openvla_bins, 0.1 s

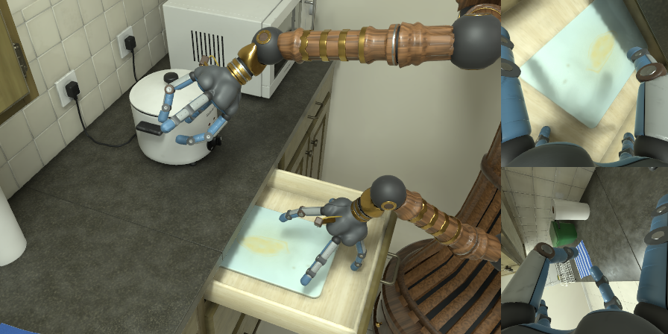R -175 -91 1134, -77 62 12, 64 77 10, 39, tips 0 -30 179, 145 0 159, 0 29 179, -146 0 158. L 179 201 1355, -50 50 71, -79 -60 -13, 195, tips 0 110 179, 146 0 157, 0 -128 166, -146 0 158. Camera 1896, -1 -75 -67

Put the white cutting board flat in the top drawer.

128 128 128 128 128 128 51 128 128 128 128 128 128 128 128 128 128 128 128 128 128 128 128 128 128 255 128 128 128 128 128 128 128 132 132 128 128 128
